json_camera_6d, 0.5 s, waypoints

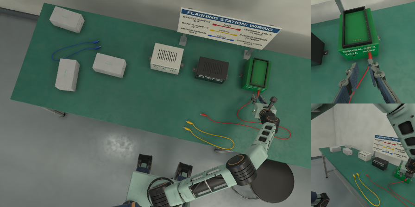R 563 -30 1508, 10 -46 88, 99 13 -4, 27. Base. Camera 2317, 0 -20 -98
{"arm": {"position": [0.563, -0.030, 1.508], "rotation": [0.092, -0.879, -0.469, 0.991, 0.126, -0.041], "gripper": 0.027}, "base": [0.000, 0.000, 0.000]}

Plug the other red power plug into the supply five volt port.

{"arm": {"position": [0.457, -0.001, 1.487], "rotation": [-0.357, -0.801, -0.481, 0.891, -0.446, 0.081], "gripper": 0.027}, "base": [0.000, 0.000, 0.000]}
